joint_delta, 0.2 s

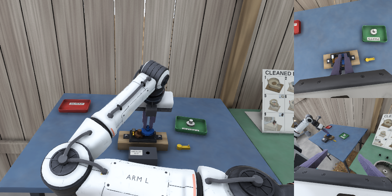R joints 70 40 -18 135 -80 89 45, 334 -54 247, 31 78 -54, 77 -54 -33, 128. L joints 95 104 -72 120 85 -90 -144, 368 525 86, 40 16 -90, 37 -93 0, 10. Torso joints 249. Camera -232 334 520, 84 28 -46, 34 -94 6

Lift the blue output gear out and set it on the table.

L506481524481508471496490
